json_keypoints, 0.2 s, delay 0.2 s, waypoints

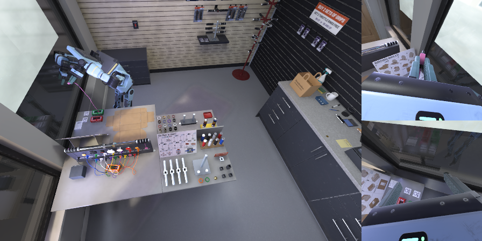R 478 -182 477, 63 -20 -75, -31 -95 -1, 108. L 489 176 653, 90 0 -44, 1 -100 1, 12. Base. Camera 831 1609 1642, -48 -30 -82, -56 83 3
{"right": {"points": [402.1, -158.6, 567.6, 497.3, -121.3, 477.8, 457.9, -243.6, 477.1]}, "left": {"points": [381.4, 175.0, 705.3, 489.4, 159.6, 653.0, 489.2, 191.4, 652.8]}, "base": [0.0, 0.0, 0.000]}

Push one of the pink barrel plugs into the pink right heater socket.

{"right": {"points": [401.8, -157.3, 567.8, 497.3, -120.6, 478.0, 457.2, -242.6, 477.4]}, "left": {"points": [381.7, 175.7, 704.2, 489.7, 167.0, 651.6, 489.4, 187.3, 651.5]}, "base": [0.2, 0.0, 0.000]}
